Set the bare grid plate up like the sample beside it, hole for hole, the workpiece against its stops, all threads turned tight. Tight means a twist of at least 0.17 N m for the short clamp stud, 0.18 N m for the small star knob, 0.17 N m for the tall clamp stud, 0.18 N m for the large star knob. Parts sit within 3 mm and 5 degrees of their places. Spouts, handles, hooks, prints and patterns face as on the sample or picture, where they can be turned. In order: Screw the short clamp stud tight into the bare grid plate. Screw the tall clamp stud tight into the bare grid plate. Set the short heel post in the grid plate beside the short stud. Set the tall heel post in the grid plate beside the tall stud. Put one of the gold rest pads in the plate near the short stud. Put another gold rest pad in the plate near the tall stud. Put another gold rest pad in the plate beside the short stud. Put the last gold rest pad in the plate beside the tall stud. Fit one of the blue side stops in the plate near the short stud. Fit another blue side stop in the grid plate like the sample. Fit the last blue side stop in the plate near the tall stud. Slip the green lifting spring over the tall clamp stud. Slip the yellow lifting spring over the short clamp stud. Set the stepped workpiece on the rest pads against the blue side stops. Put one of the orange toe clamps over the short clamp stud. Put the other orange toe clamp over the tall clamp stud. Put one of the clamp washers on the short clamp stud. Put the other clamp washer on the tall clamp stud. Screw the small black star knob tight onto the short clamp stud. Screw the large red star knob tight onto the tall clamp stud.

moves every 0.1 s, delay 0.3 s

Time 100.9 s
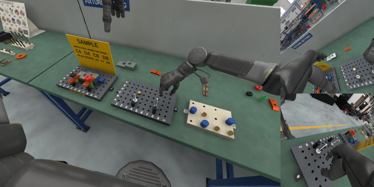C550 R535611344500600501401500486018t515524625i515570626m506543572r490540565l478539558e604549293 L480528348500600500480500402096t515512623i521394624m504394625r487393622l472396602e407518314 E512550

R554502477e529501464
R552506477e525503466
R552510478e521505468
R549516479e518508469
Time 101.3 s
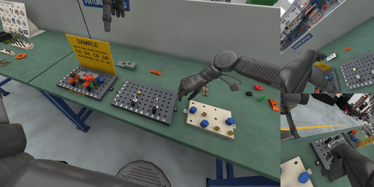C550 R556611335500600501401500486018t515524625i515570626m507543574r490540566l479539559e618549279 L480528349500600500480500402096t515512623i521394624m504394625r487393622l472396602e407518314 E512550

R539525483e512510478
R527532488e506513488
R513529494e501511497
R504522498e499508501
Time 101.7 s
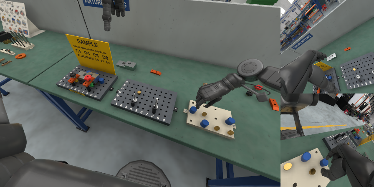C550 R576615327500600501401500486018t515524625i515570626m506543574r490540566l479540559e627550266 L480528349500600500480500402096t515512623i521394624m504394625r487393622l472396602e407517314 E512550

R499511499
R498504499
R499499499
hold
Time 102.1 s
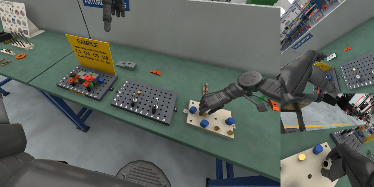C550 R581627325500600500401500486018t515524625i515570626m506543574r490540566l479540559e628555263 L480528349500600500480500402096t515512623i521394624m504394625r487393622l472396602e406518314 E512550

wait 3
R498500500
Ri500499499
hold
hold
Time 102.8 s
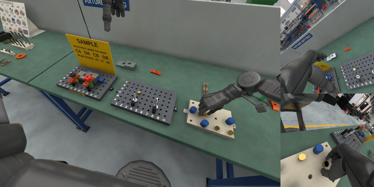C550 R581627325500600500401500486018t515524625i515570626m506543574r490540566l479540559e628555263 L480528349500600500480500402096t515512623i521394624m504394625r487393622l472396602e407518314 E512550

hold
Ri500501501
Rt500505500i500498501
Ri500497501
Rt500505500i500495500
Rt499505500i500494500
